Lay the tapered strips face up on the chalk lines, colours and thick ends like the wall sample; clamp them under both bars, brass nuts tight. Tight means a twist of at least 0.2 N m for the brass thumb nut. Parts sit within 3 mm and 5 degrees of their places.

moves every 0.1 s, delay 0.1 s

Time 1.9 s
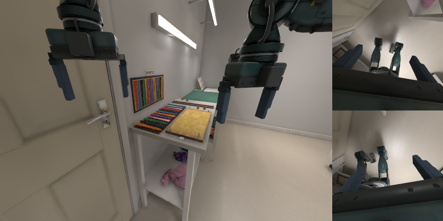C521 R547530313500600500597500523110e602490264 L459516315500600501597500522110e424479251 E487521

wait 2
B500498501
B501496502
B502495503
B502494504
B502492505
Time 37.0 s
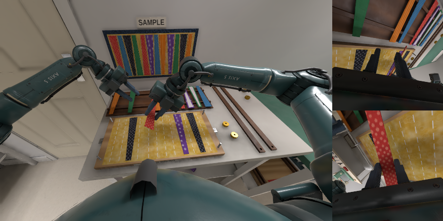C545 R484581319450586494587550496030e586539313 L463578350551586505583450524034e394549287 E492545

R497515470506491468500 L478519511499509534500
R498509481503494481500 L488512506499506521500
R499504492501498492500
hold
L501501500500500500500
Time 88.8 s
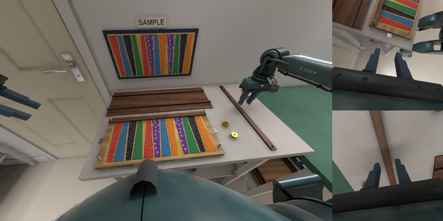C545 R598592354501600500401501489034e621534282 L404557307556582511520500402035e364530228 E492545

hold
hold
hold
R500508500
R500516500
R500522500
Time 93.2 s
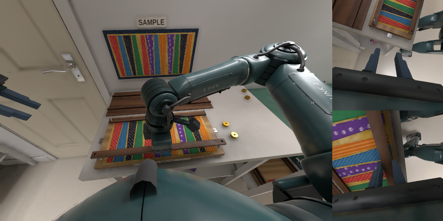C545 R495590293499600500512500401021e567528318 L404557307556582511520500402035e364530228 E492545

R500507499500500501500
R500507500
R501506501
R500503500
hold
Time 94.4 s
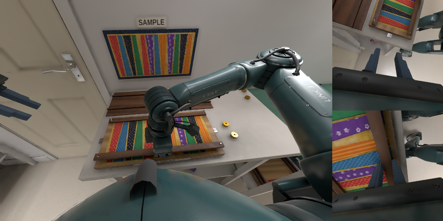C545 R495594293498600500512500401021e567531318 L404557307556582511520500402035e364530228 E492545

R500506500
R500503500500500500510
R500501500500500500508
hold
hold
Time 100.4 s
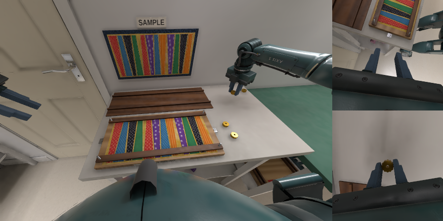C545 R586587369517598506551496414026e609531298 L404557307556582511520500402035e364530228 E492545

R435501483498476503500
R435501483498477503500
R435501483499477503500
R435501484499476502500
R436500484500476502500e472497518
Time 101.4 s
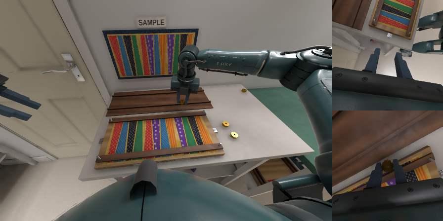C545 R515588351500599511599501487026e584529314 L404557307556582511520500402035e364530228 E492545

R437501483503477502500
R437500483503477501500
R437500483502477501500
R436500483503477501500
R437500484504477502500
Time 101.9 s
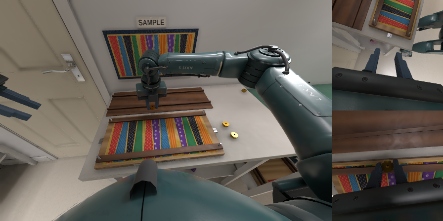C545 R480588342493599513595503530026e558531319 L404557307556582511520500402035e364530228 E492545

R436500483504477502500
R437500483504477501500
R439500484504478501500
R454499489504483501500
R470499493503489501500
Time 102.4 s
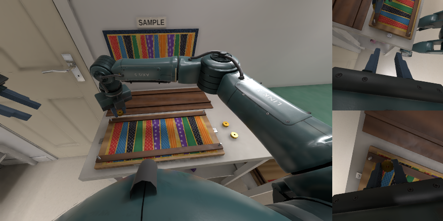C545 R445589333485598515573501568026e528532315 L404557307556582511520500402035e364530228 E492545

R485500497
hold
R500500500500500500500
hold
hold
R501501500
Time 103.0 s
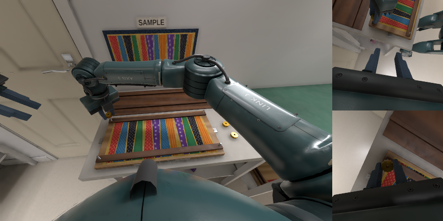C545 R437589331483597516566499575026e521533312 L404557307556582511520500402035e364530228 E492545

R501503500499500500500
R501505501
R500505500
R500505500
R500506500
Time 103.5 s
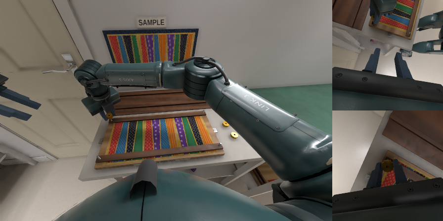C545 R437591331483597515566500575026e521534312 L404557307556582511520500402035e364530228 E492545

R500506500
R500506500
R500505500
R500503500
R500502500
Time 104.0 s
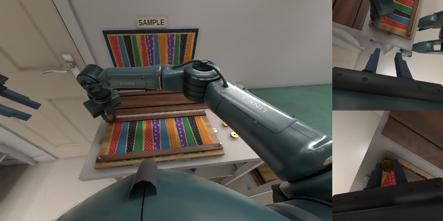C545 R437594331483597515566500575026e521536312 L404557307556582511520500402035e364530228 E492545

hold
hold
hold
R501500500500500500510
R501500500500500500509
hold
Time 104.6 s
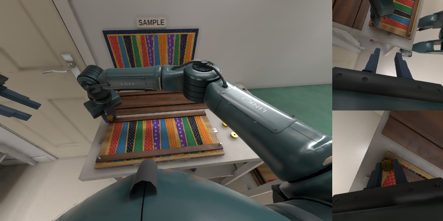C545 R437594331483597515566500575031e521536312 L404557307556582511520500402035e364530228 E492545

hold
R499498500
R500495500
R501491500
R503487501
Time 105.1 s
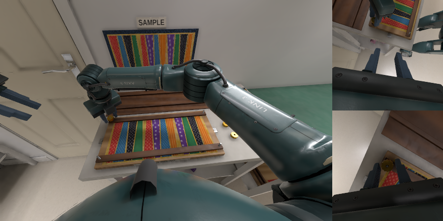C545 R437593331483597515566500575035e521535312 L404557307556582511520500402035e364530228 E492545

R515488505500503500500
R533493511501508499500
R548498517501511499500
R558500520501513498500
R562502521501514498500
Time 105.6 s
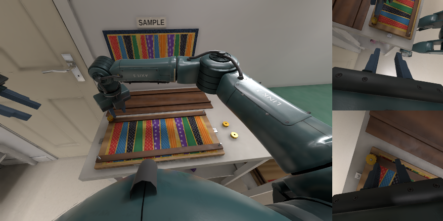C545 R453589336486597518575499566035e539531318 L404557307556582511520500402035e364530228 E492545

R562503521501514498500
R562502522501514498500e551494502
R562502522501514499500e549495499
R562502521502513499500e550496495
R563502521502513498500
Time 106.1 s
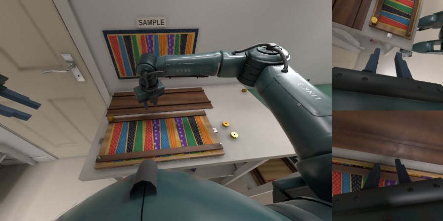C545 R484590347493597523589496546035e562529319 L404557307556582511520500402035e364530228 E492545

R563502522502514498500
R562501522502514499500
R563502521502514499500
R563502521503513499500
R562502521503513500500
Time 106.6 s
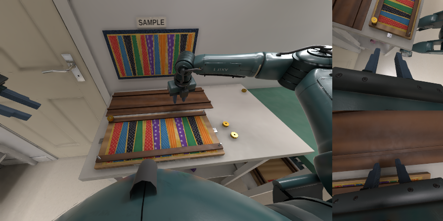C545 R519591358501596527597493522035e587529312 L404557307556582511520500402035e364530228 E492545

R563501521503514500500
R564502521503514499500
R563502521504513499500
R562502521504513500500e522500482
R562502521504514500500
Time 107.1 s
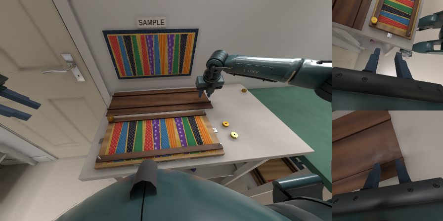C545 R554591370509594532600492496035e604532302 L404557307556582511520500402035e364530228 E492545

R562501522505514500500
R563502521505513500500
R562501521505513500500
R562501521505513500500
R563501521506513501500
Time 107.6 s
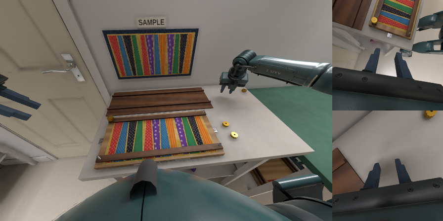C545 R588592381517592536595494471035e612533294 L404557307556582511520500402035e364530228 E492545

R561501521506512501500
R554501519505511500500
R540501514504509500500
R524500509503505500500
R510500504
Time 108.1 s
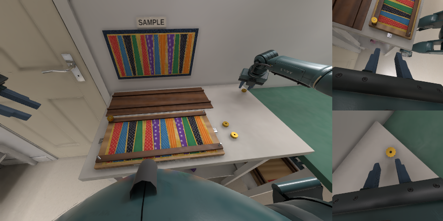C545 R618593391524588540587498451035e612536294 L404557307556582511520500402035e364530228 E492545

hold
hold
hold
R500499500500501500500
R501503502
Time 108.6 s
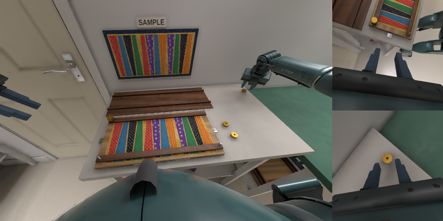C545 R621593392525588541586499449035e612537295 L404557307556582511520500402035e364530228 E492545

R502510505
R504516508
R505519510
R504516508
R501508504
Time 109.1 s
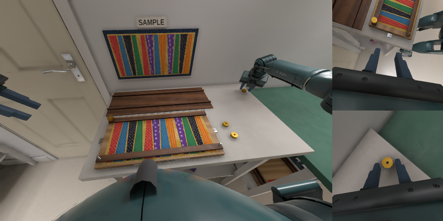C545 R623599395525588540586499449035e608539298 L404557307556582511520500402035e364530228 E492545

R500502501501500500488
hold
R501501500500500500500
hold
R500501500500500500496
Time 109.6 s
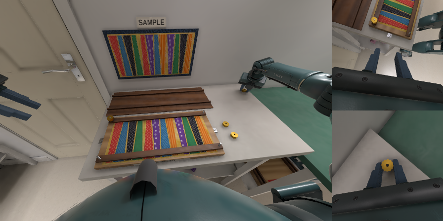C545 R623601396525588541586499449025e607541299 L404557307556582511520500402035e364530228 E492545

hold
R500496500
R500489500
R495477497500499500500e505486496 Le500500501
R486465491499497500500
R472466483498494501500
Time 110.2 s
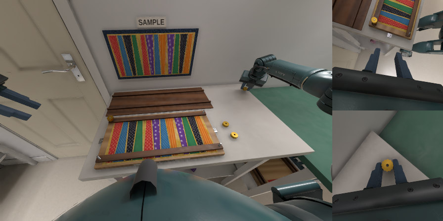C545 R622596396525588541586499449025e608538298 L404557307556582511520500402035e364530228 E492545

R457481474497491501500
R448493469497489500500
R444499466497489501500
R442501465497488501500
R442501465497488501500
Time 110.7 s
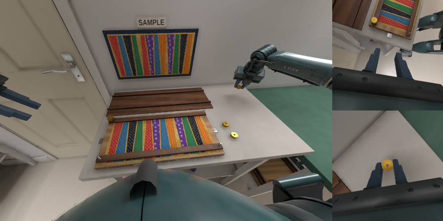C545 R596587380517590541594498466025e617533288 L404557307556582511520500402035e364530228 E492545

R442501466498488501500
R442501466498488501500e498496502
R443502466498488501500e496496505
R442501466498488501500e493497509
R441502465498487501500e489495513
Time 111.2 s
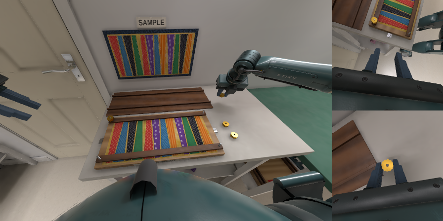C545 R568587364508591541599498486025e617532288 L404557307556582511520500402035e364530228 E492545

R442501466498487501500e485496517
R442501466499488501500e482498520
R443501466500488501500e478496522
R444501466500488501500e473495524
R443500466499488501500e468495526
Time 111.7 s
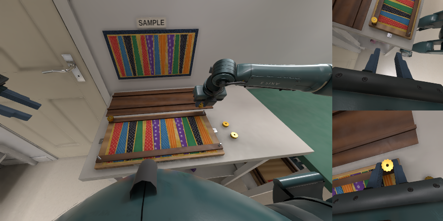C545 R536588345497592540600499509025e609530297 L404557307556582511520500402035e364530228 E492545

R443500467500488501500e462496527
R442500466500488501500e457496527
R443500466500488501500e452496525
R443501466501488501500
R443500466501488502500
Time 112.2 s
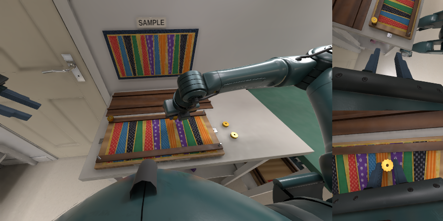C545 R505588326487592538595501531025e587527312 L404557307556582511520500402035e364530228 E492545

R443500466501488502500
R444500466501488501500
R444500466501488501500
R443500466502488501500
R444500466502488502500
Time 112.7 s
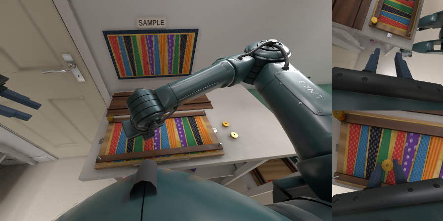C545 R474588307477591535586502552025e554527319 L404557307556582511520500402035e364530228 E492545

R444500466502488502500
R447500468503489501500
R456500473503491501500
R472499483502494501500
R487499493501497501500
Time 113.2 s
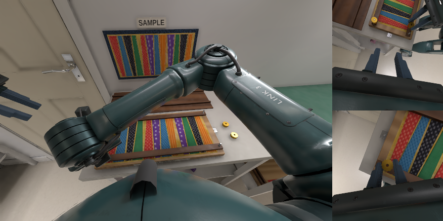C545 R444588289468588534573500568025e522528312 L404557307556582511520500402035e364530228 E492545

hold
R499500500
hold
hold
R500501500
R500502500500499501500
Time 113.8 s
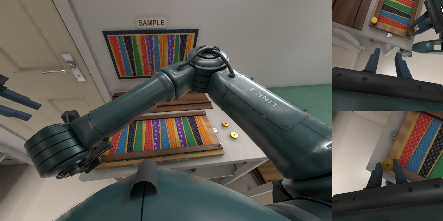C545 R442588288467588534572500570025e521528311 L404557307556582511520500402035e364530228 E492545

R500503499501499501500
R500504500
R500505500
R500506500
R500506500
